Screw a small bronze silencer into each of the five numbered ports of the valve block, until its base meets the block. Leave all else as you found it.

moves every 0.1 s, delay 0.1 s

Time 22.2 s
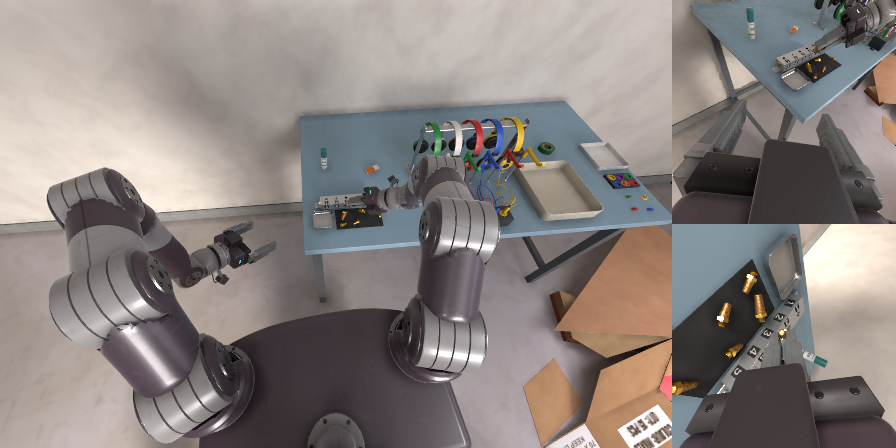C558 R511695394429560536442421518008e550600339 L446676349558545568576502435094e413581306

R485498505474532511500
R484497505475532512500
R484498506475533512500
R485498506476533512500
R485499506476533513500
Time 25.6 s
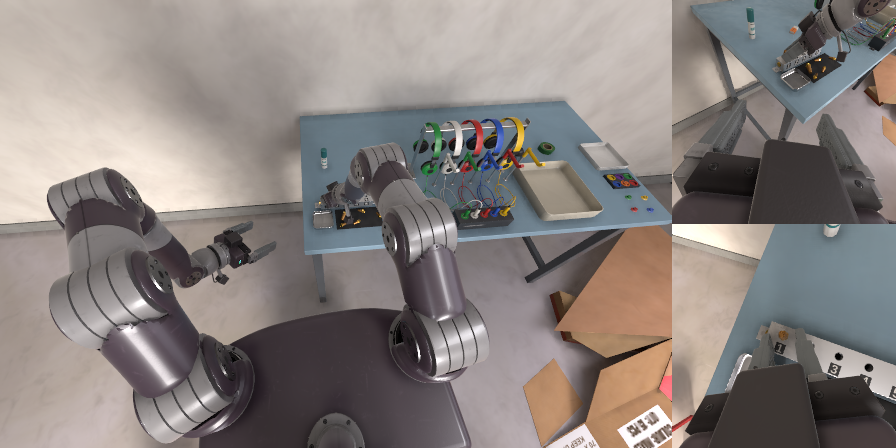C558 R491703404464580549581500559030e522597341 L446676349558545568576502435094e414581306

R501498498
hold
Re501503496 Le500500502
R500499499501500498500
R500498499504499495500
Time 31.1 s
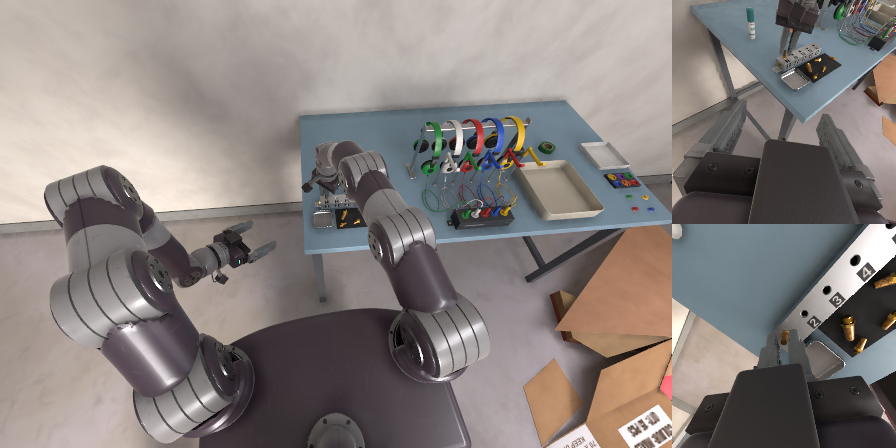C558 R491700405495599513593509463015e515604343 L446676349558545568576502435094e413580307

R501499499503442492500
R501499499503442492500
R501499499503441492500
R501499499503442492500
R501499499503441491500
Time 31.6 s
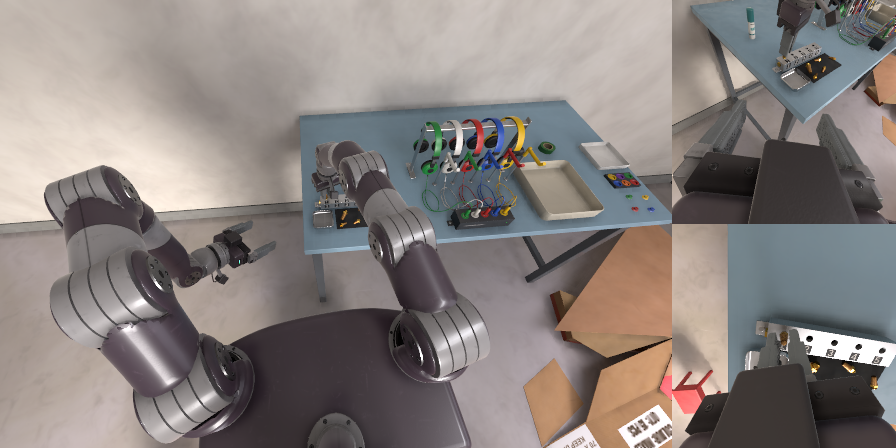C558 R491700405495599513577496563015e515604343 L446676349558545568576502435094e413580307

R501499498503441491500
R501499498503442492500
R501499499503442492500
R501499499503442492500
R500499499503442492500
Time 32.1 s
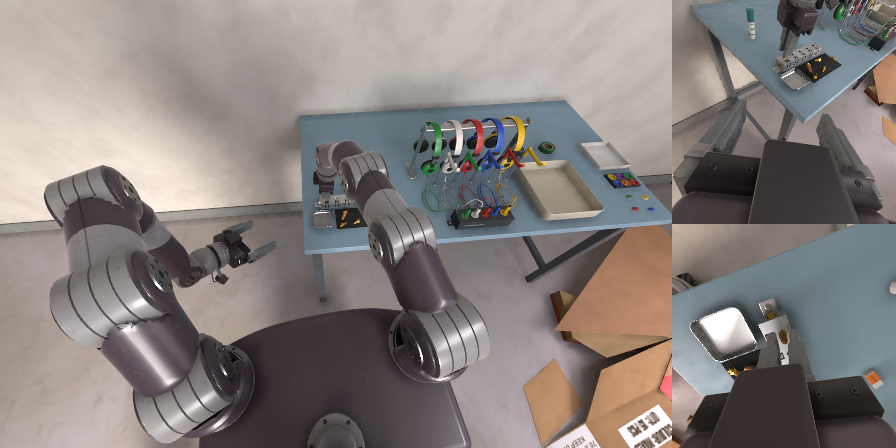C558 R491700405495599513481487597015e515604343 L446676349558545568576502435094e413580307

R500499499503442492500
R501499499503442492500
R501499499503441492500
R501498499503442492500
R501498499503442492500
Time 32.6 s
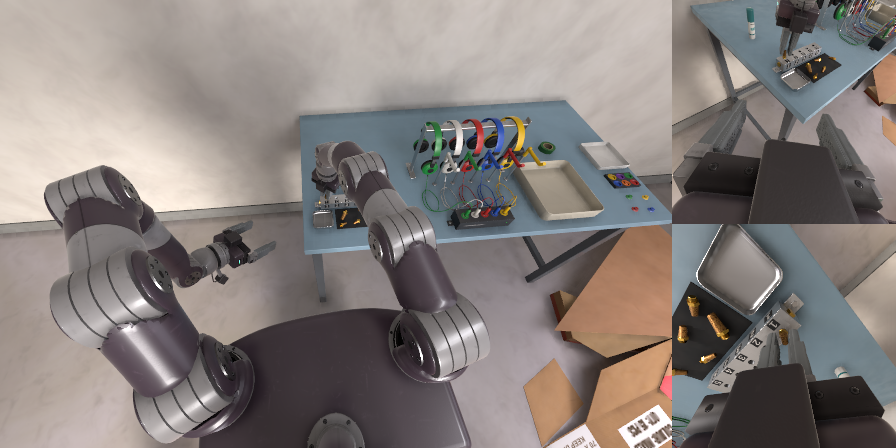C558 R491700405496599513405492530015e515604343 L446676349558545568576502435094e413580307

R501499499503445493500
R501499500502465496500
R501499500501487499500
hold
hold
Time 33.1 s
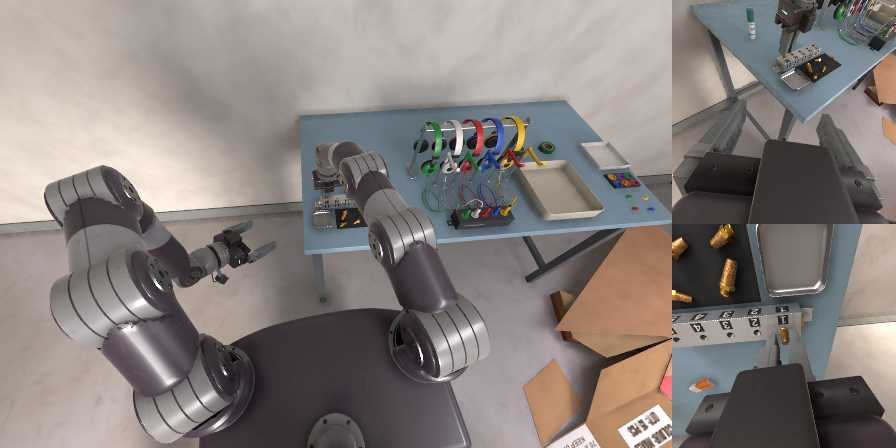C558 R491700405495599513403498478015e515604343 L446676349558545568576502435094e413580307

hold
hold
R501499498
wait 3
R501498499499523503485
R501498499498547506500
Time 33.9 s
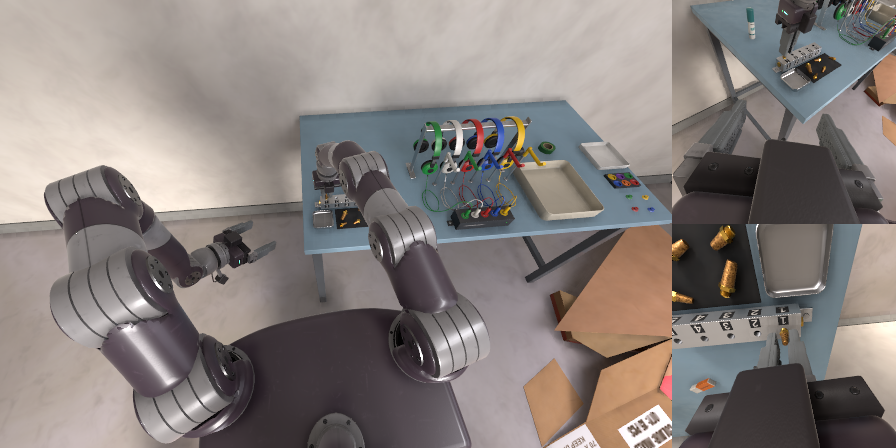C558 R491700405495599513402497481015e515604343 L446676349558545568576502435094e413580307

R500499499497557508500
R501499499497559508500
R502499499497559509500
R502499499497559509500
R502499499497558508500
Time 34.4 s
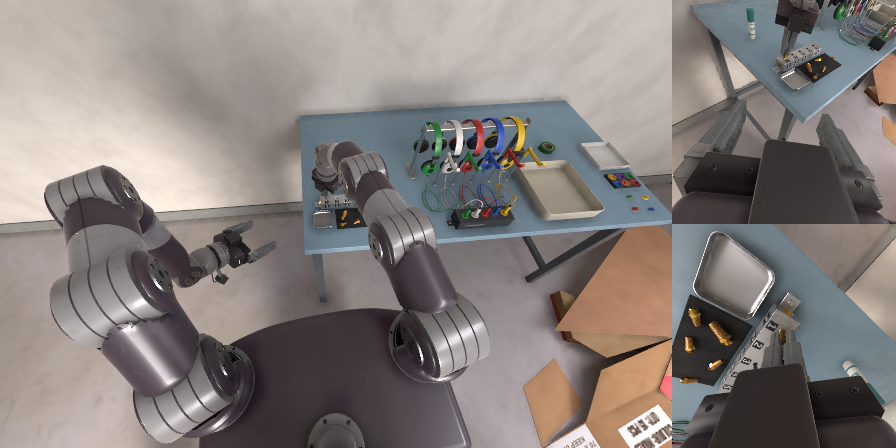C558 R491699405495599513427488567007e515604343 L446676349558545568576502435094e414580307

R502500499497559508500
R502500499498558508500
R502500499498559508500
R502500499497558508500
R502500499497558508500e500498502 Le500500500
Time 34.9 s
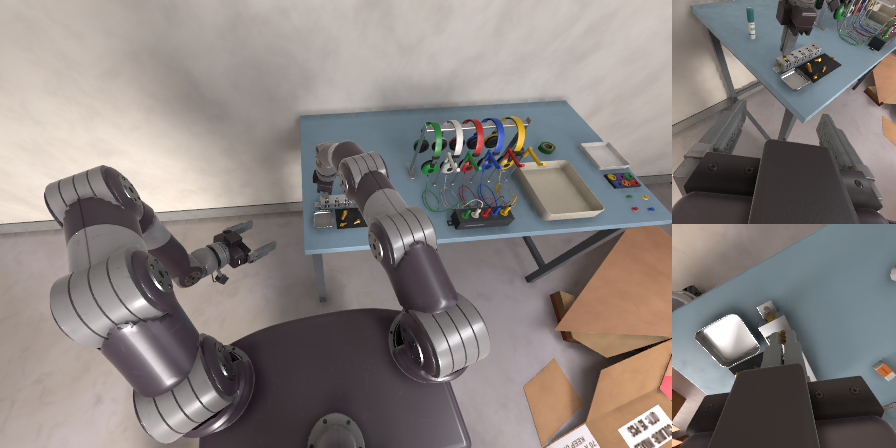C558 R491699405495599513525489596007e515604343 L446676349558545568576502435094e414580307

R502500498497558508500
R502500498497559508500
R502500498497559508500
R502500498497558508500
R502500498497558508500
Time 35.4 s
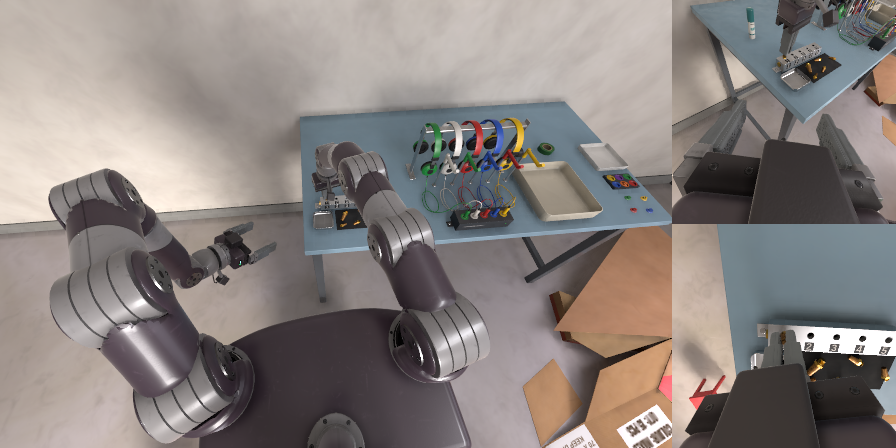C558 R491701405495599513597501524007e515605343 L446677349558545568576502435094e414582307

R502500498497558508500
R502500498497559509500
R501500498497558509500
R501500498497558509500
R501500498498559509500
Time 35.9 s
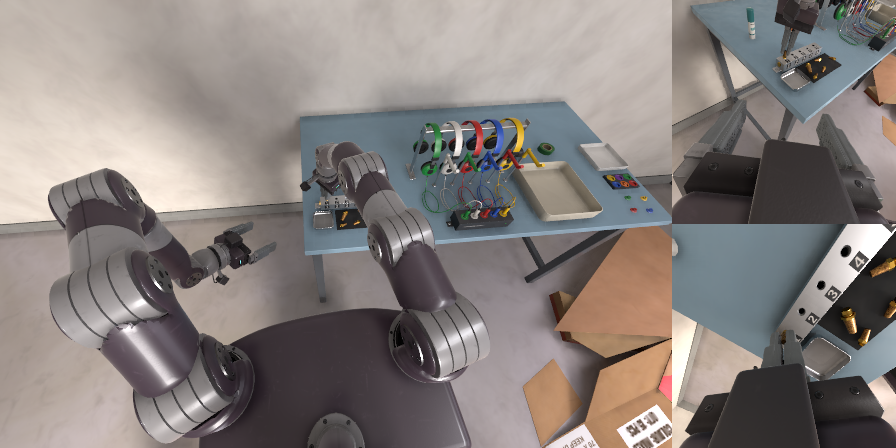C558 R491701405496599513568512428007e515605343 L446677349558545568576502435094e414582306

R501500498498559508500
R501500499497558508500
R501500499497558508500
R501500499498558508500
R501500499498558508500
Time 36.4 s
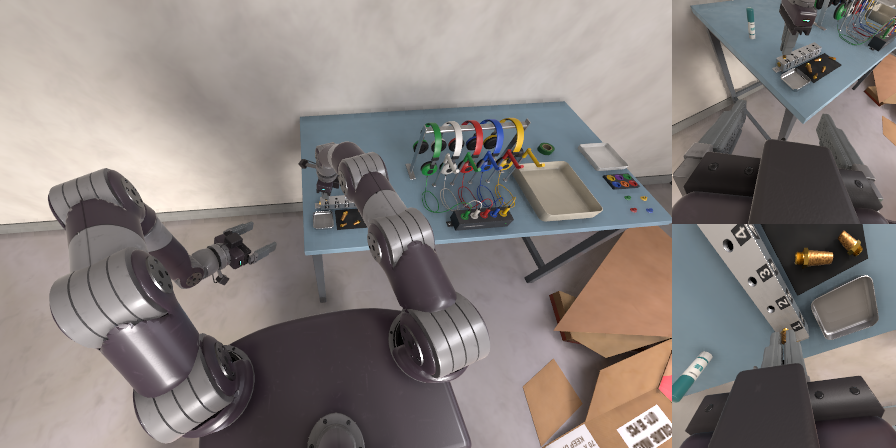C558 R491701405495599512467510406007e515605343 L446677349558545568576502435094e414582307

R501500499498551507510
R502500499500512502508
R501500499502468496500
R501499499503446493500
R500499499503442492500
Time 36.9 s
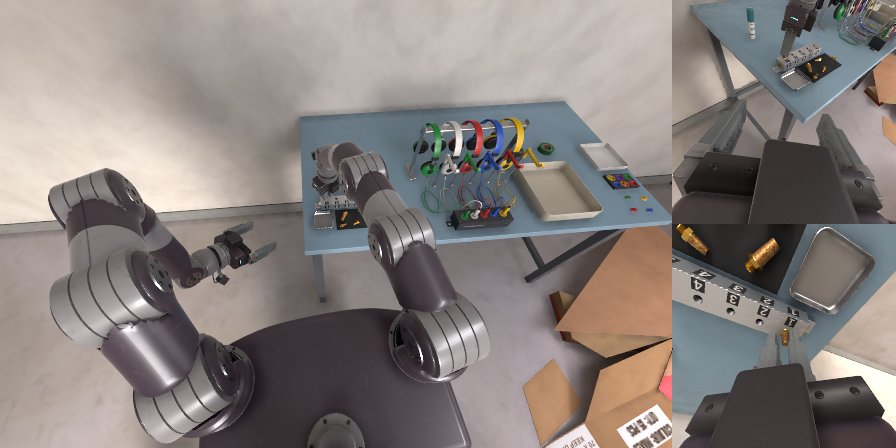C558 R491701405495599513432506426015e515605343 L446677349558545568576502435094e413582306

R501498499503441492500
R501498499503441492500
R501499499503441492500
R500499499503442492500
R501499499503442492500
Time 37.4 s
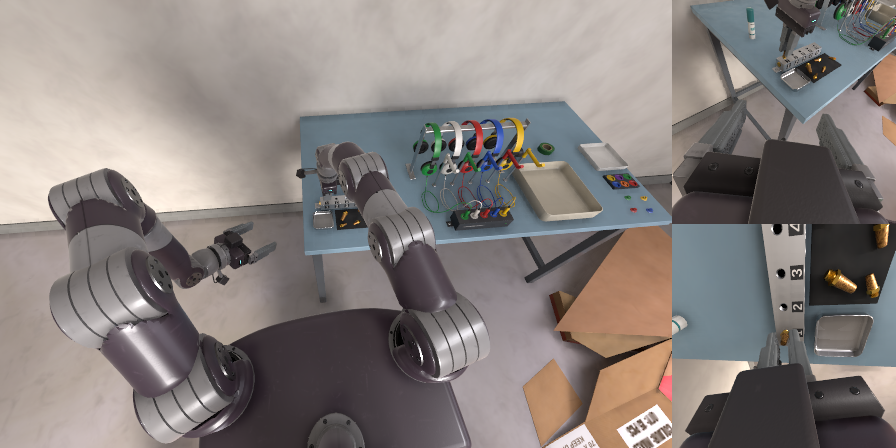C558 R491701405495599513542514410015e515605343 L446677349558545568576502435094e413582307

R501499499503442492500
R501499499503442492500
R501499499503442492500
R501499499503442492500
R501499499503442492500
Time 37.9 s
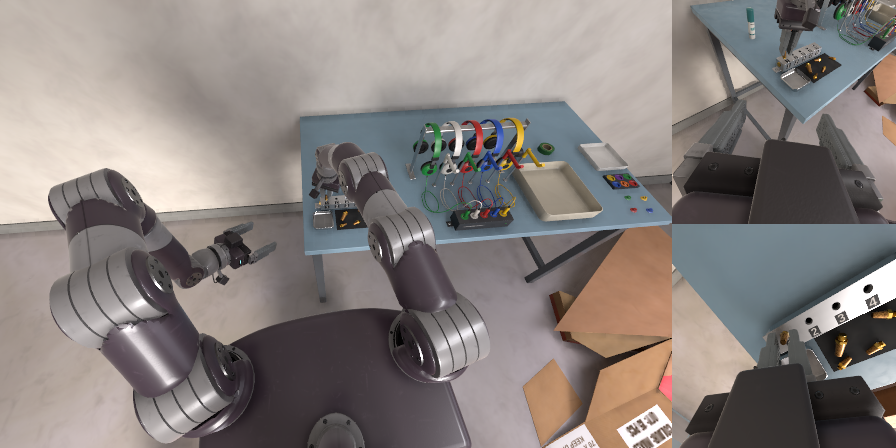C558 R491701405495599513598507484015e515605343 L446677349558545568576502435094e413582307

R501499499503442492500
R501499499503441492500
R501499498503442492500
R500499498503441491500
R500499499503441491500
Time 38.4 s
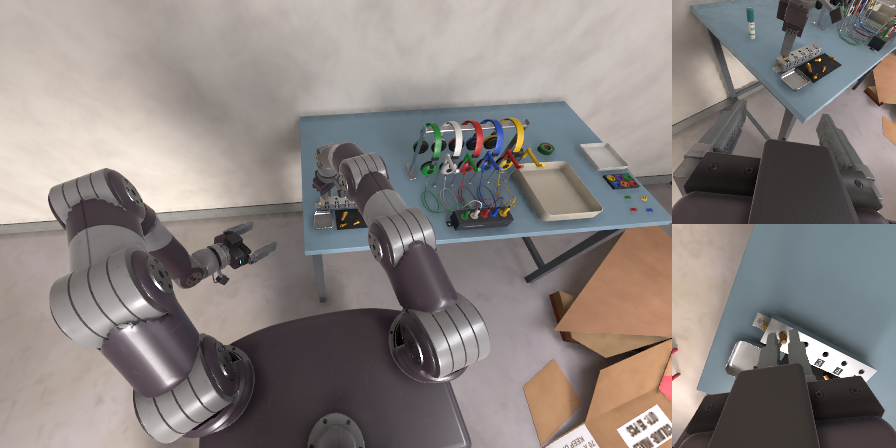C558 R491701405495599513553492584015e515605343 L446677349558545568576502435094e413582307

R501499499503442492500
R501499499503442493500
R501499499503442492500
R501499499503442492500
R501499499503442492500
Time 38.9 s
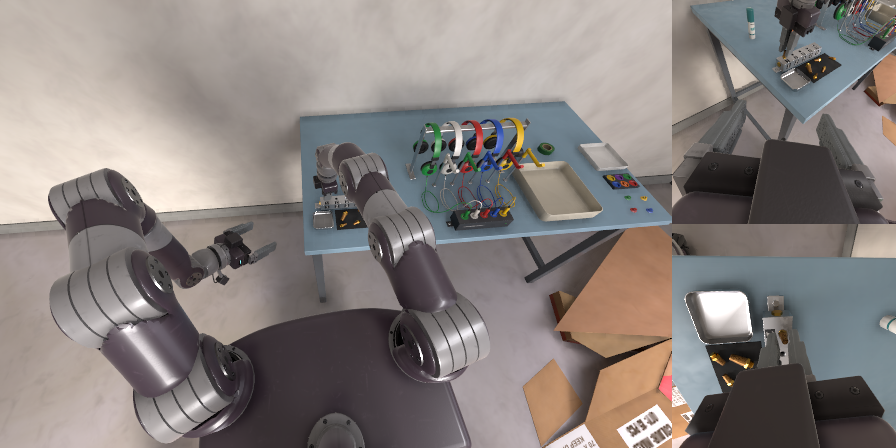C558 R491701405495599513451487586015e515606343 L446677349558545568576502435094e413582307

R501499499503442492500
R501499499503442492500
R501499499503442492500
R501499499503445493500
R500499499502465496500
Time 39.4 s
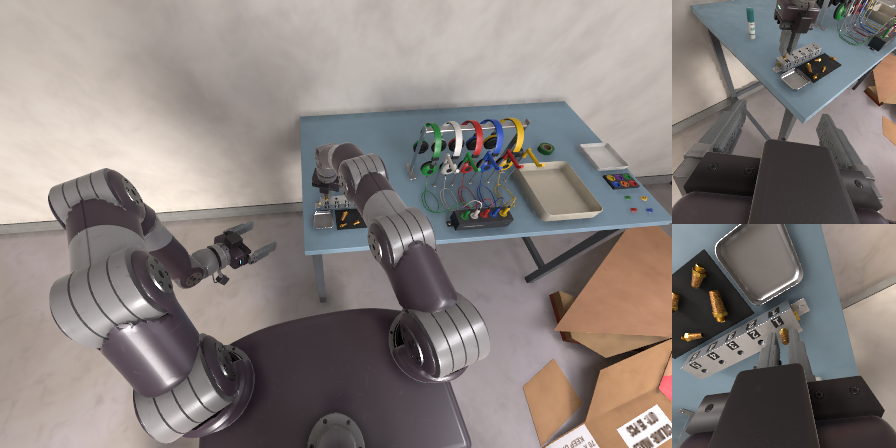C558 R491701405496599512401495509015e515606343 L446677349558545568576502435094e413582307

hold
hold
R501499499500500500500
hold
hold
R501498499499524504485
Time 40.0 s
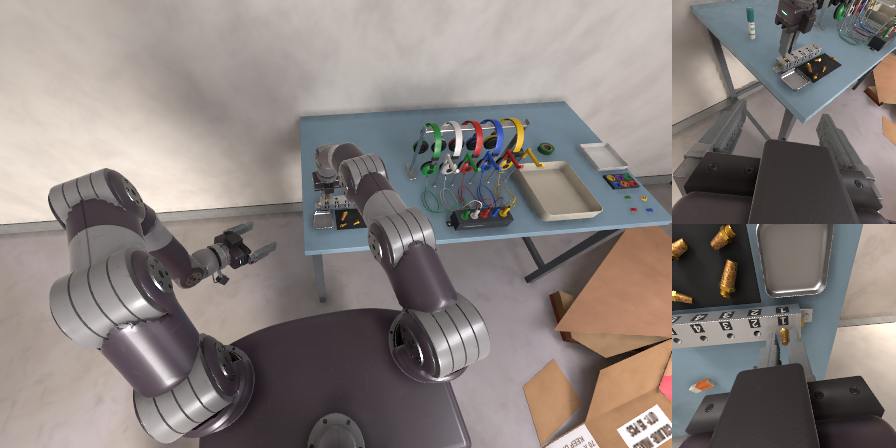C558 R491701405495599513403498477015e515606343 L446677349558545568576502435094e413582307

R501499499498547507500
R501499499497558508500
R502499499497559508500
R501499499497559508500
R501499499497558508500
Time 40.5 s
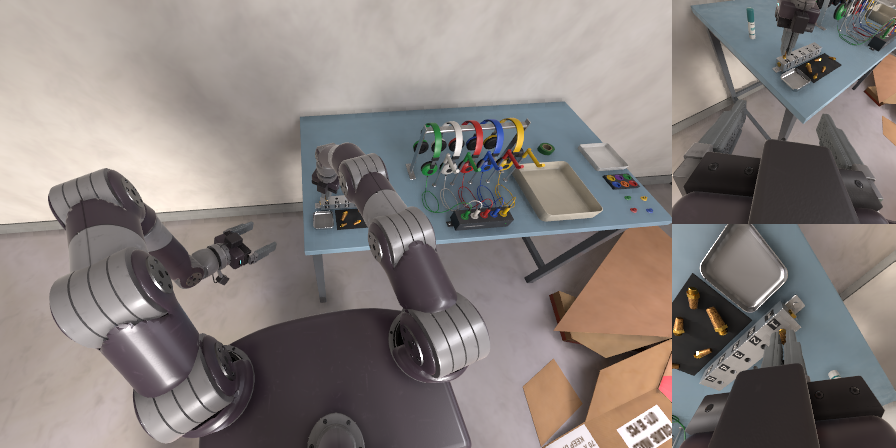C558 R491701405495599513414489551007e515606343 L446677349558545568576502435094e414582307

R502499499498558508500
R502499499498558508500
R502499499498559509500
R502499499497559509500
R502500499497558508500
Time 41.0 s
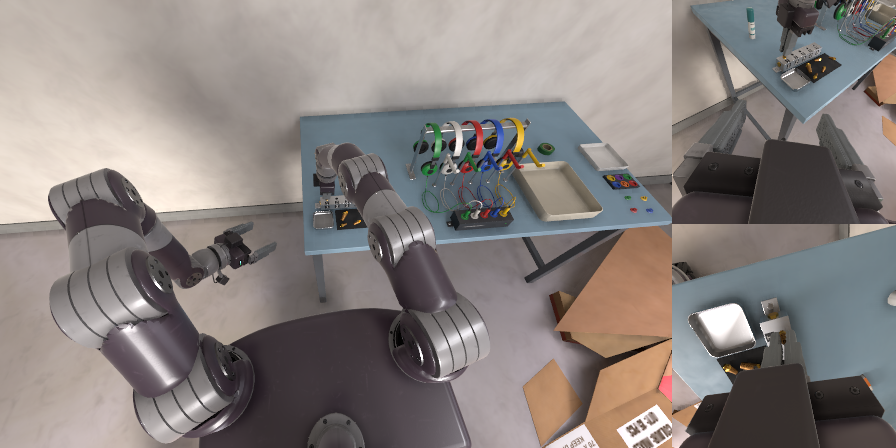C558 R491701405495599513504487599008e515606343 L446677349558545568576502435094e414582306

R502500499497558508500
R502500498498558508500
R502500498497558508500
R502500498496558508500
R502500498497559508500
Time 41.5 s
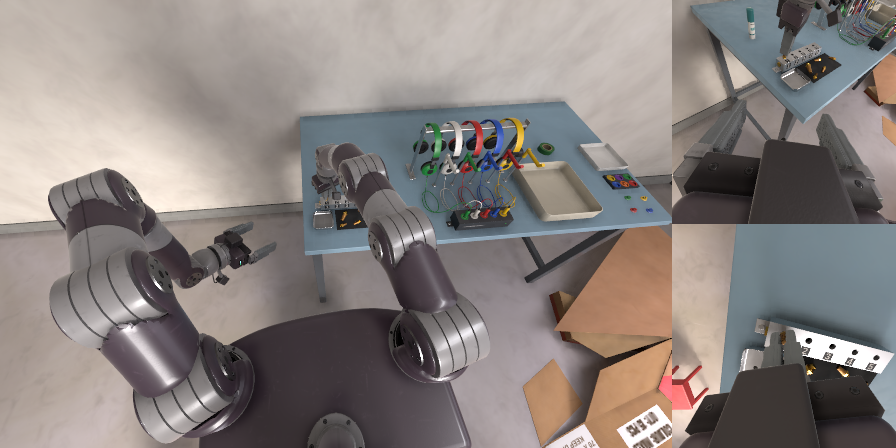C558 R491701405495599513594500535007e515606343 L446677349558545568576502435094e414582307

R502500498497559508500
R502500498497558509500
R502500498497558509500
R501500498497558509500
R501500498497558509500
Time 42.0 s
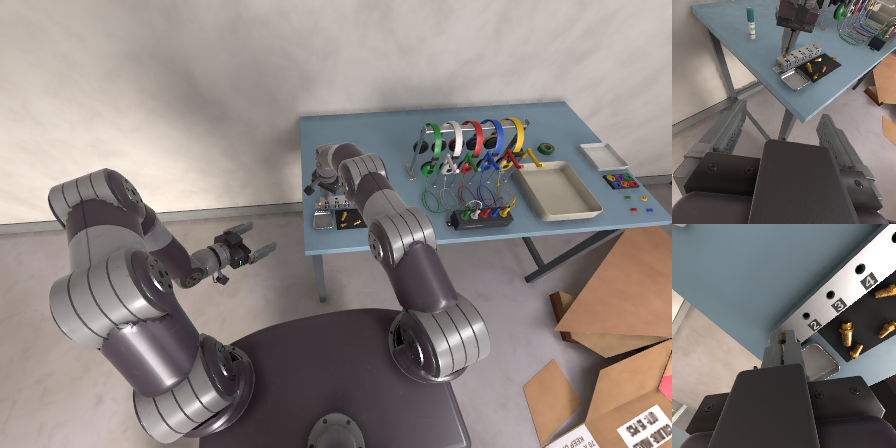C558 R491701405496599513582511444007e515606343 L446677349558545568576502435094e414582306

R501500498497558509500
R501500499497558508500
R501500499497559508500
R501500499498559508500
R502500499498558508500
